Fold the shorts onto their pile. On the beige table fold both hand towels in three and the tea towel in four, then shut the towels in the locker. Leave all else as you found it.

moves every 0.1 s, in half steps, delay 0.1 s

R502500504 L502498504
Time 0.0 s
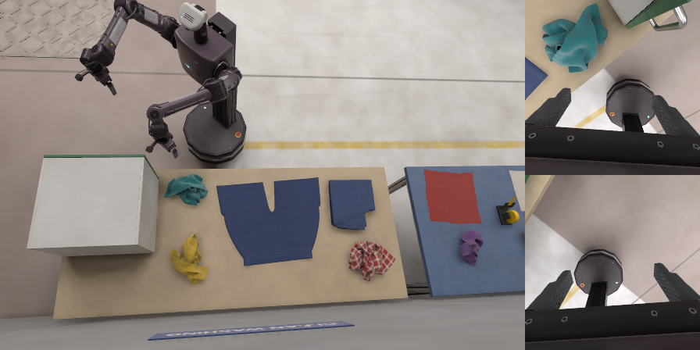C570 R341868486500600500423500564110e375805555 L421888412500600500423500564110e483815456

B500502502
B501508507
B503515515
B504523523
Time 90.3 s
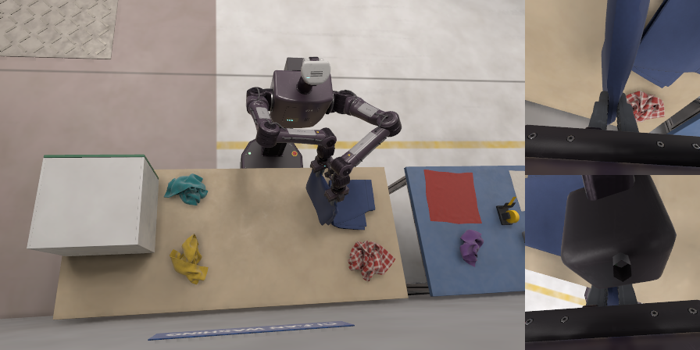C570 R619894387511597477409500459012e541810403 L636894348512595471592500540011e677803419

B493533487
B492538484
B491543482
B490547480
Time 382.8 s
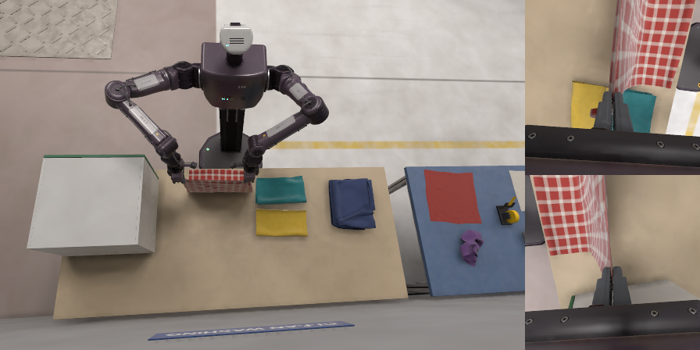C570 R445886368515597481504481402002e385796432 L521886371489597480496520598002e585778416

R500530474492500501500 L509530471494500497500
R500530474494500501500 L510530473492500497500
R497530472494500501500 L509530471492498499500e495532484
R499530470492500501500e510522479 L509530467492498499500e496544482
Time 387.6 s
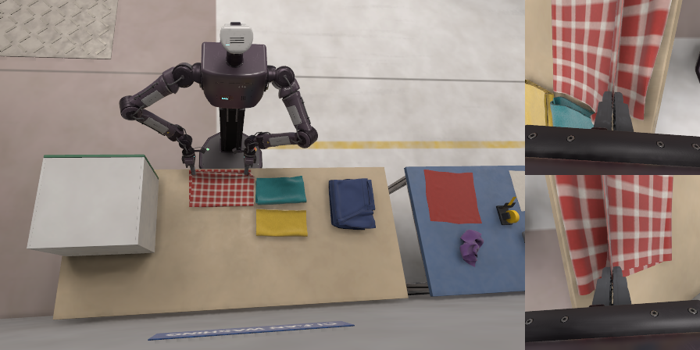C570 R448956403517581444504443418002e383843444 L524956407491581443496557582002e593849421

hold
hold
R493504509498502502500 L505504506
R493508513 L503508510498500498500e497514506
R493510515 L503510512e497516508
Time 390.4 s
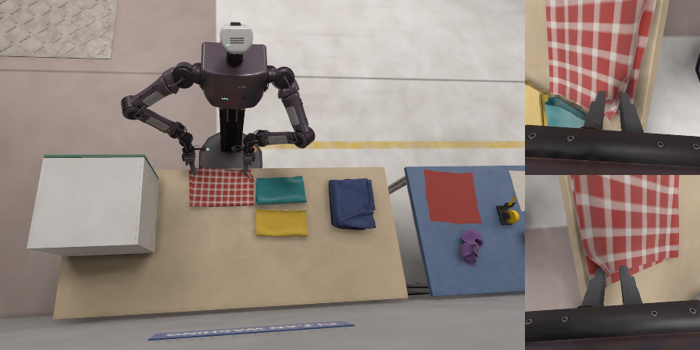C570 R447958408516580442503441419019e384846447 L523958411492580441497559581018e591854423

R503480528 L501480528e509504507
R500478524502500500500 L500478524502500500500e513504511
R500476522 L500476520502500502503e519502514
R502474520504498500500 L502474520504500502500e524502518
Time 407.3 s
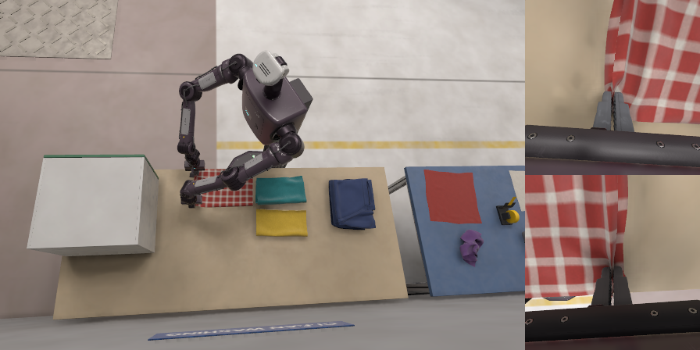C570 R451965407503599487400503494003e449854478 L450965363503599513600496506003e507847363

hold
hold
R507498505 L514496497
R509490507 L516488498498500502500
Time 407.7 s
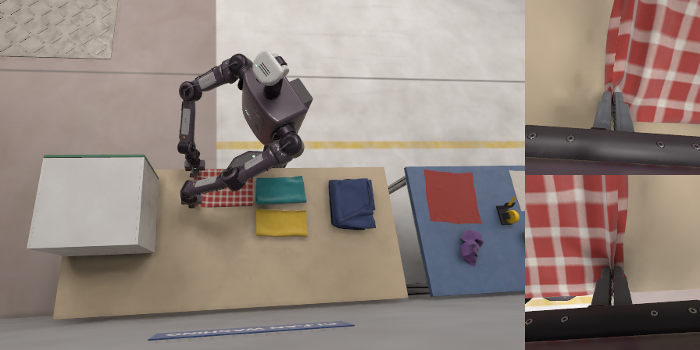C570 R452965407503599487400503494003e449855478 L451965363503599513600496506003e507847362

R511484505 L516482497
R510480503500502502500 L516478497500500502500e513488469
R512480503500502504500 L518476496498500504500
R515480505500500504500 L518476496498500504500
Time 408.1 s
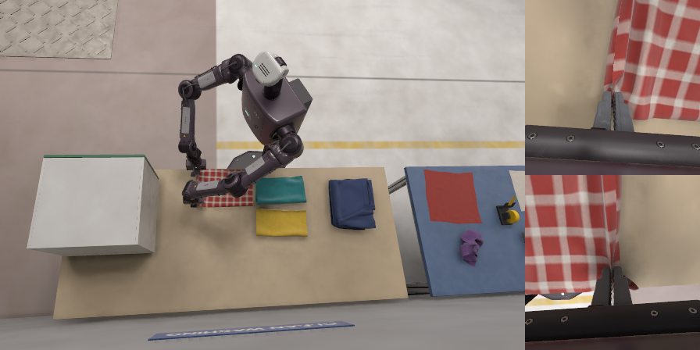C570 R453962407503599487400502495003e448854480 L453962363501599513600498506003e509843354

R518480504500498504500 L518476496498500504500
R518480504500500504500 L518474498499500506500
R520478504501500506500 L522474498499500506500
R522478504501500506500 L524474498
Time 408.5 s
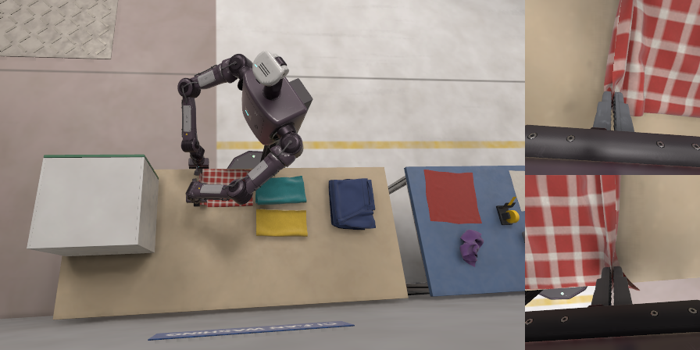C570 R457957407499599487400499495003e448853482 L457957363498599512600502506003e514839345

R524478504500500504500 L526474498498500504500
R526476504500500504500 L526474498499500506500
R530474503501500506500 L528474497499500506500
R530474503501500506500 L532474497499500506500
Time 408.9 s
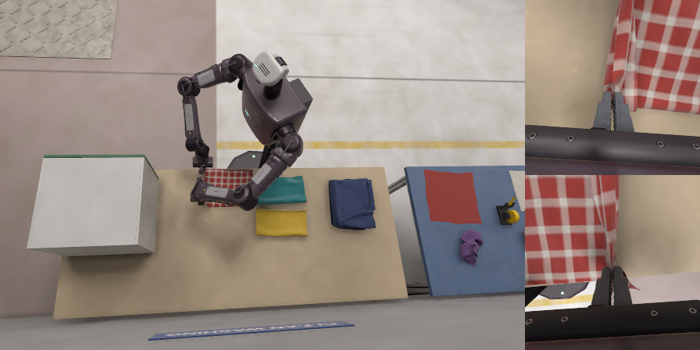C570 R462952408496599487400495495003e447852483 L462952364494599512600505506003e520835337

R532474503500500504500 L532472497499500506500
R532476503500500504500e499496488 L530472497
R520486502 L520482498498500502500
hold
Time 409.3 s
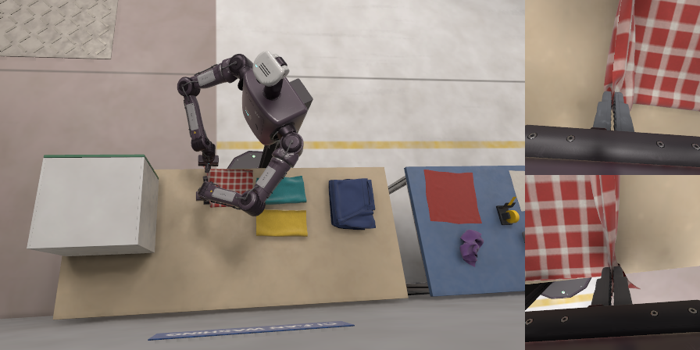C570 R469947408492599487400492495003e447852483 L469947364491599512600508506003e526831330

hold
hold
R502498504
B498501500
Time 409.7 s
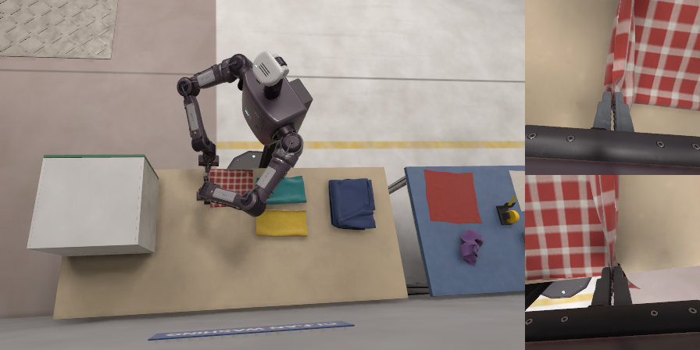C570 R469947408493599487400492495003e447852482 L469947364491599512600508506003e527830330

B489506500
B475513500
B463520500
B455524500
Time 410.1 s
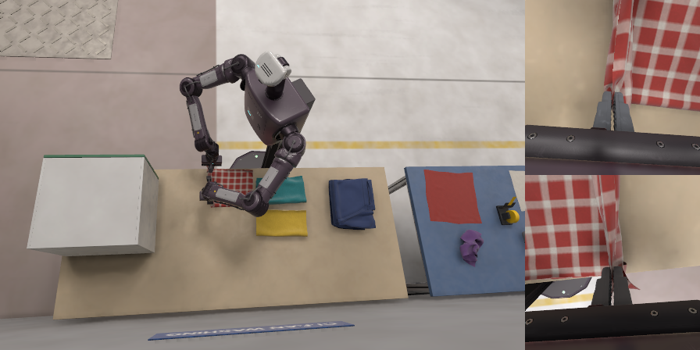C570 R475948409493599487400493495003e452851483 L476948365492599512600507506003e533830330

B452525501
R502500500 B455523501
B464519500
B476513500
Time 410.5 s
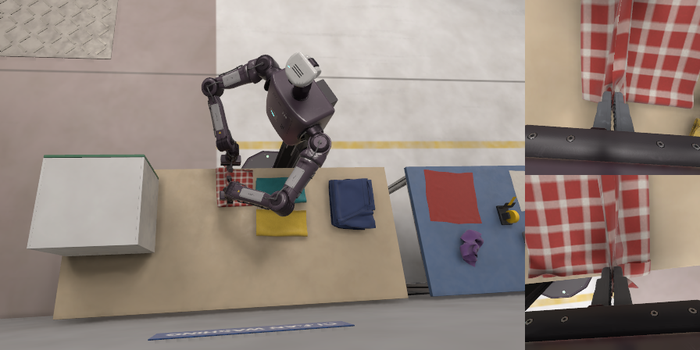C570 R501947409492599487401491495003e475852483 L502947365490599512599509506003e556830331

hold
hold
hold
hold
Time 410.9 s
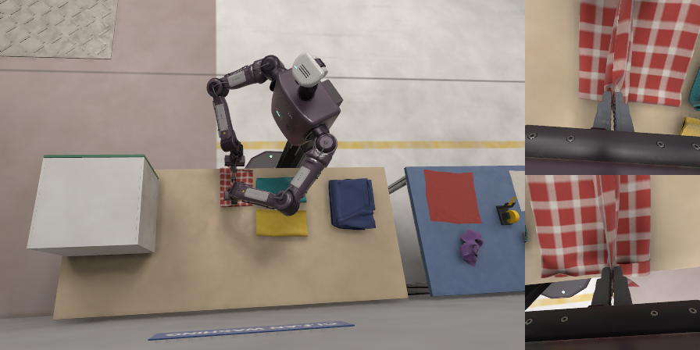C570 R504947409493599487400492494003e482851484 L504947365491599512600508506003e562831332

R508496503500500502500
hold
hold
hold
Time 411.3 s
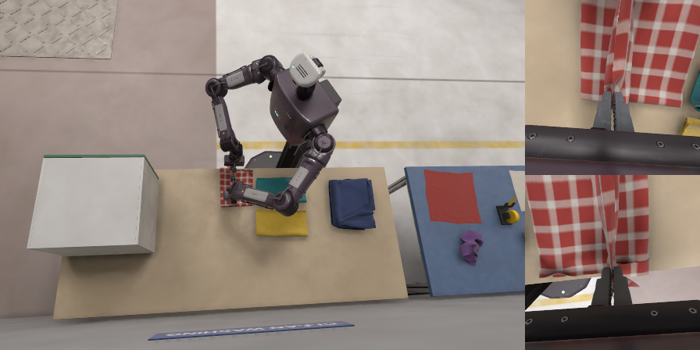C570 R504947409492599487401491495003e482852484 L505947365491599512599508506003e562830331

hold
R498500502
L502498502500500500500
hold
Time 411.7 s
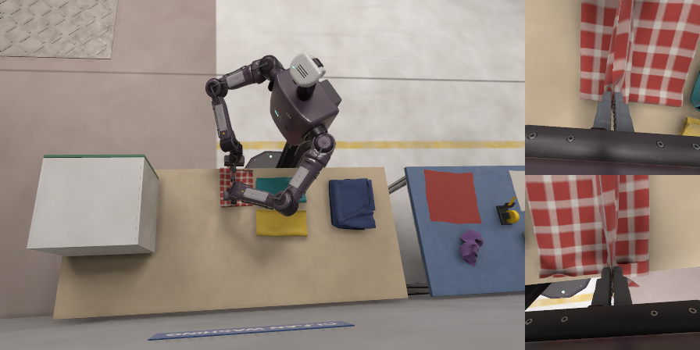C570 R504947409492599487401491495003e482852483 L504947365491599512599508506003e562830331

hold
hold
hold
hold
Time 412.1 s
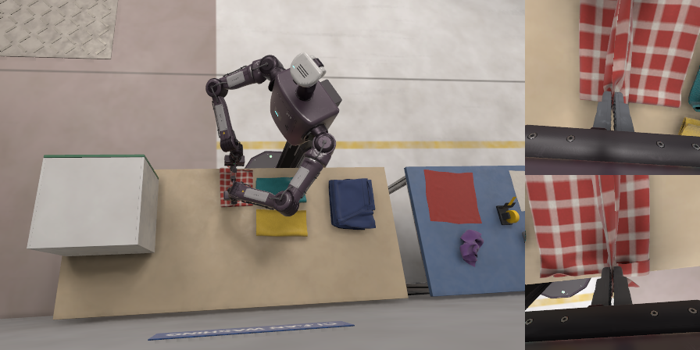C570 R504947409492599487401491495003e482852483 L505947365491599513599508506003e563831331

R512506501499500506500 L514506501499500506500
R524512502499500514500 L530512501497500514500
R532512501500500516500 L538514500498500516500
R532512501500500516500 L538512500500500516500
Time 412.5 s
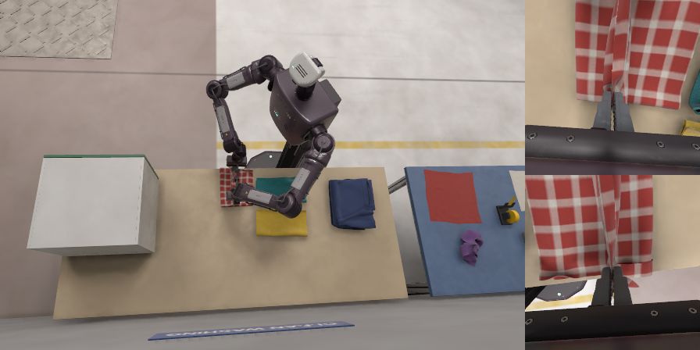C570 R507949409486598486401485495003e483853482 L508949366485598512599514506003e567831329

R528514501500500516500 L534512501500500516500
R522514502500500516500 L530512501498500516500
R520512504499502514500 L528514501498500516500
R520510504499502514500 L526512502498500516500
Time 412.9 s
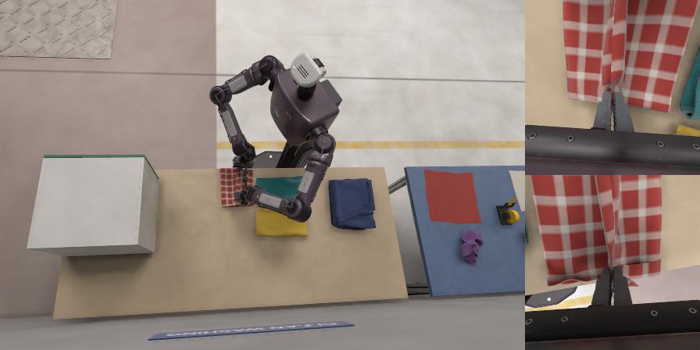C570 R513952409475596486404474495003e487857478 L515952366474596511596526506003e576833325

R520512504501500514500 L526510504499502514500e539516492
R518510504501500512500 L524510502499502512500e542520494
R520508502499500512500 L522510502499500512500e538518496
R518510502499500512500 L522510502499500512500e534514497
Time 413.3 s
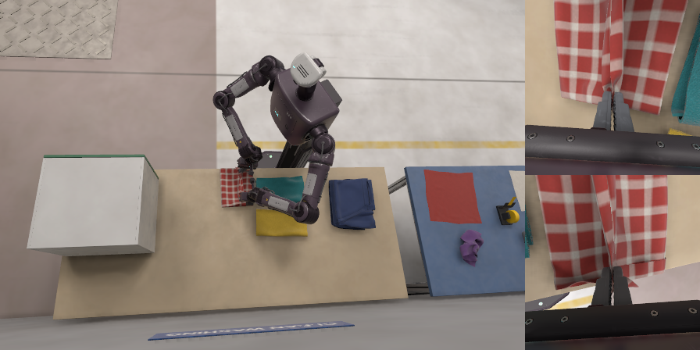C570 R517955410466593486407465495003e491861474 L521955366464593511593535505003e585836323

R516510504499500510500 L520508502499500510500e532516499
R516508504499500510500 L520508502499498510500e532514499
R515508505499500512500 L518508502499498512500
R515508505499500512500 L518508504499500512500
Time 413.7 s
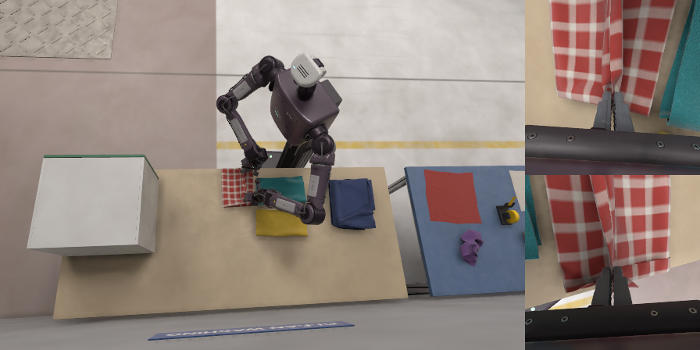C570 R520957410458590486410457495003e495865471 L525957366457590510590543505003e593839322

R512506503499500510500 L516506502499500512500
R510506503499500510500 L514506503499500510500e522512502
Le516510502
R502500504500500502500 L502500502
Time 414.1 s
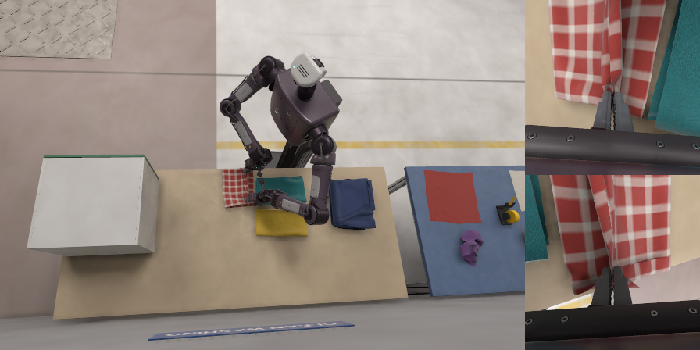C570 R523959410452586485413450495003e499868468 L528959366451586510587549505003e598841323

hold
hold
hold
R502498502500500500517 L502498502500500502516
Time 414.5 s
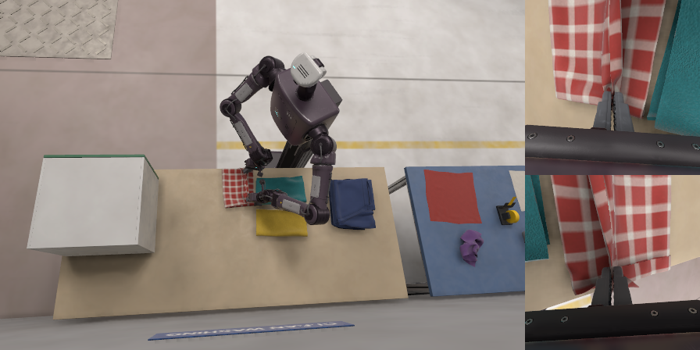C570 R523959410451586485413450495003e499868468 L528959366450586510587549505003e598842323

hold
L502500502498500500500
hold
L500498504
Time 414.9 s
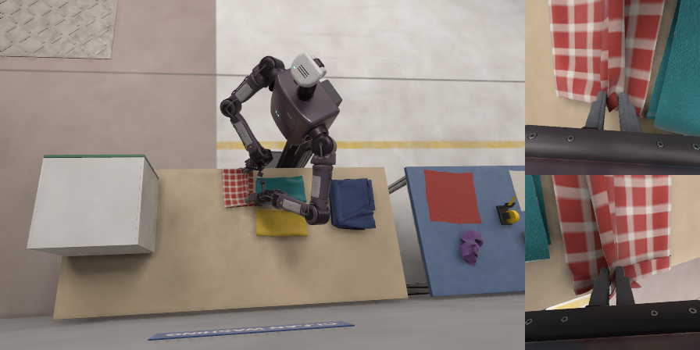C570 R523959410451586485413450495015e500868468 L528959366450586509586550505019e599842323

hold
hold
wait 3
R500498504 L500496504
hold
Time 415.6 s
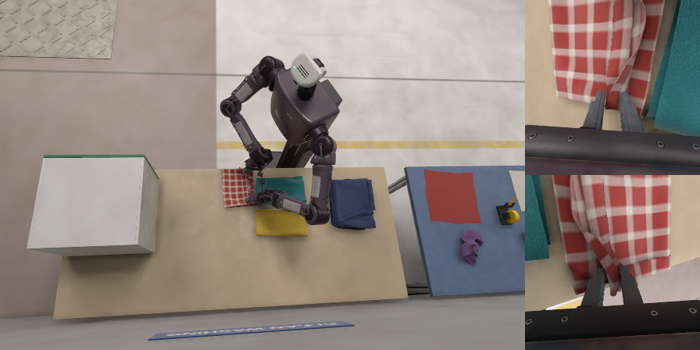C570 R523959410451586485413450495020e500868468 L528959366450586509587550505019e599842323

L500498504
hold
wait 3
R510498503 L510496503
R518496504 L518494502
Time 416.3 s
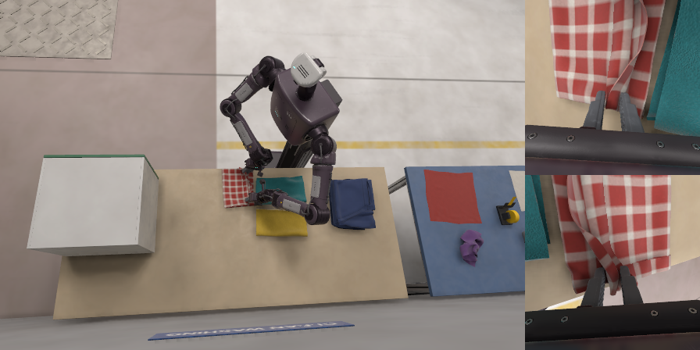C570 R523959410451586485413450495020e499868468 L528958366450586509586550505019e599842323

R522492504 L522492504
R522488504 L520490504
R520488502 L518488502
R516488502 L516486502
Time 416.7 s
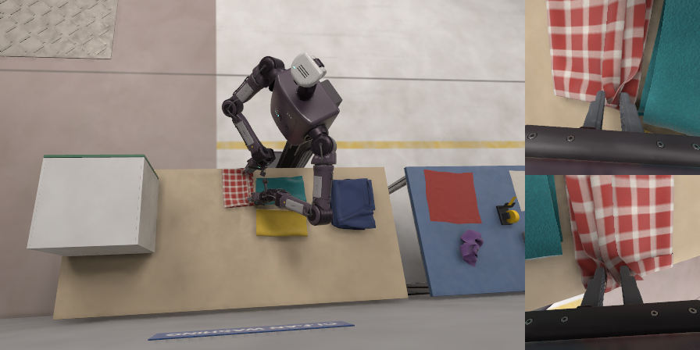C570 R527957410451586485413450495020e502871470 L532957367450586509586550505019e602840322

R516484502500500498500 L516484502500500496500e524492498
R516480504499500494500 L516480504501500494500e526490498
R518474504499500492500 L516474504501500492500
R516470502499500492500 L514470503499500492500
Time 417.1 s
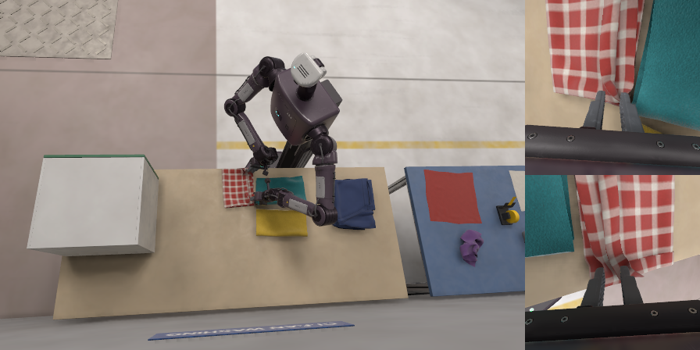C570 R531954411453587485412452495020e505873473 L536954367452587510588548505019e607838322

R514466503501500492500 L512466503499500492500
R508464503501500492500e539530549 L512464501499500490500
R506462503501500490500e539528555 L504462502501500488500
R500462502499500488500e543524554 L498460504501500486500
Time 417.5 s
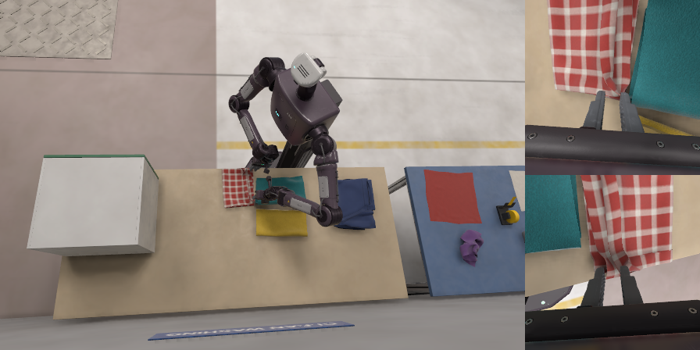C570 R534947411460590486409458495020e511879481 L539947367458590510591542505019e611833320

R494458501498500484500e555524551 L492458505500500484500
R488456501500500484500e575526547 L488458501500500484500
R484454500500500484500e594524539 L484454502500500482500
R480452500500500484500e607520526 L482452502500500482500
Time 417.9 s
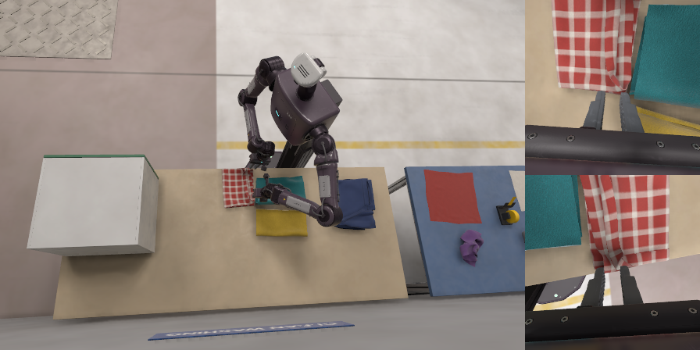C570 R533938410470595486405469495020e524885494 L537938367468594510595532505019e608829319

R474448500500500484500e615512509 L476448500500500482500
R472450503501500486500e608504490 L472450501500500484500
R480470504499502492500e563500486 L482470502501500490500
L494490503
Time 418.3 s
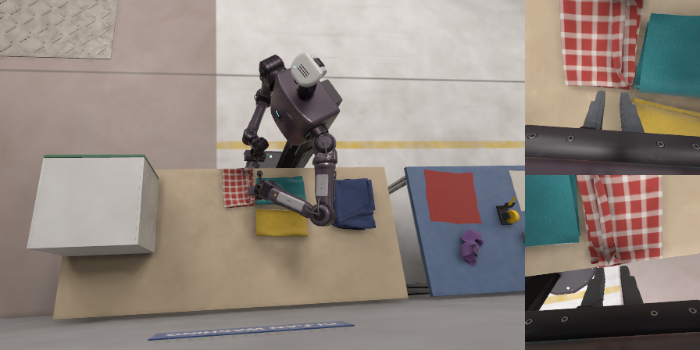C570 R528927410483598487402482494020e549887497 L532927367480597511598519506019e599826318

L500498502500500498500
R500498502
hold
hold
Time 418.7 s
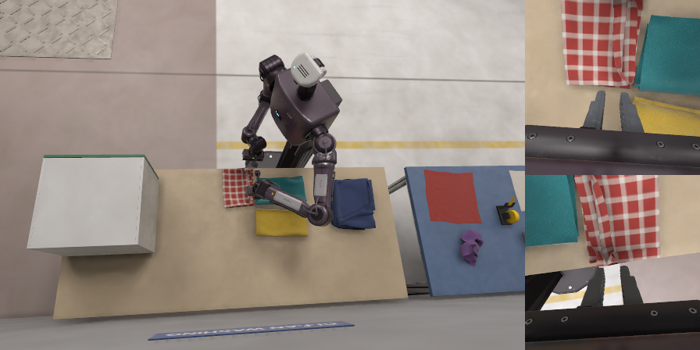C570 R526926410484598487402483495020e552887496 L531926366482598511598517506019e598825318

hold
R492518505502500496505 L483518516500500496496
R483536508503500492510 L467536529499500490491
R477544510501500488500 L459542534501502488500
R479542512501500488516 L459540530501500490492
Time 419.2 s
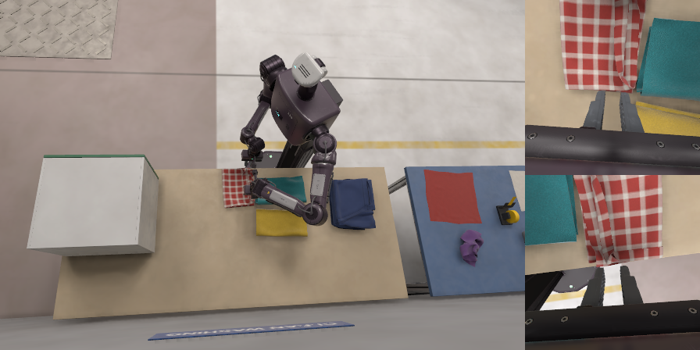C570 R525930411486598488401486495020e551887496 L528930369486598511599514506016e589828320

R487538509503500490500 L468538527499500490500
R491536507503500490505 L476536522499500490495
R495534507501500490500 L481532516501500490500
R496532504501500490500 L487532511501500490500
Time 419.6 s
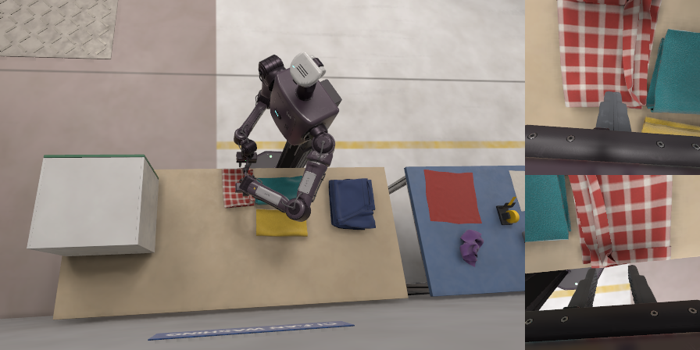C570 R521939412495599490400495495041e549888495 L520939375494599512600505505000e575834326

R496528502501500494500 L491532507499500494500
R498526502 L496530504e479510514
R500526502 L500528502
R502526502 L500528500500500500500
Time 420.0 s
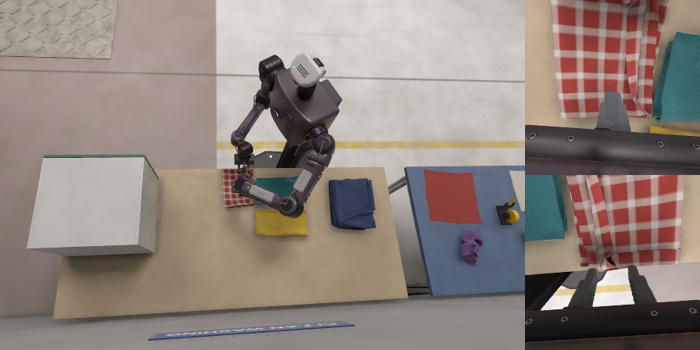C570 R520946413500600492400500495041e545888495 L518946376499599512600500505000e569838330

R502524502 L500528502
R502524502500500498500 L500526502
R502522502 L500524502
R502522502 L500524502
